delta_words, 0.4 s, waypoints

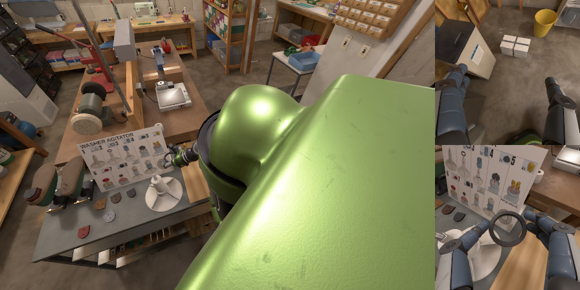R -243 684 500, -63 57 52, 56 -12 82, 60, tips 0 -40 146, 12 35 147, -12 40 147. L -445 788 -599, -48 74 -48, -55 18 82, 126, tips 0 75 145, 12 -74 147, -12 -74 147. Base. Head -66 50. Camera 909, 0 76 64, 100 0 0

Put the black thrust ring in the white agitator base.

R left 58 up 47 near 99 ccw 17 close 15t500504500i500500500m500495500 L right 0 B500500500
